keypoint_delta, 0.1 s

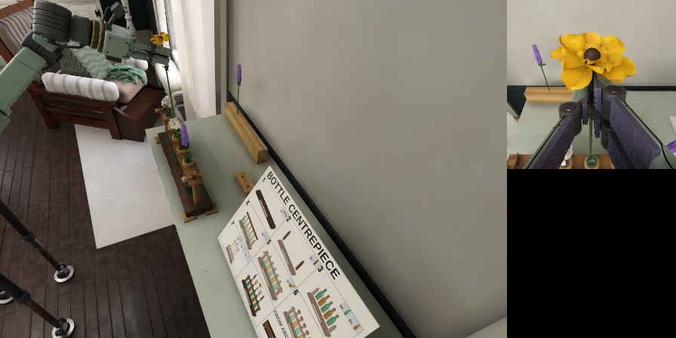R -223 336 765, 83 41 39, 42 0 -91, 2. Base. Camera 781, 4 70 71, 100 -6 0

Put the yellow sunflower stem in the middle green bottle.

R500507498502500495498500503
